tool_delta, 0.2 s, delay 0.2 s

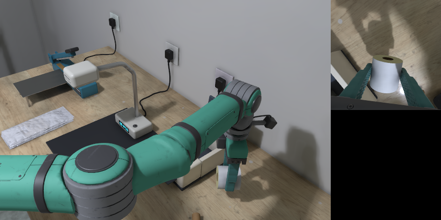R 179 678 598, 1 100 0, -6 1 -100, 65. Camera 767, 0 59 81, 100 0 0

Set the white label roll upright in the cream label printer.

R482460445500500531490
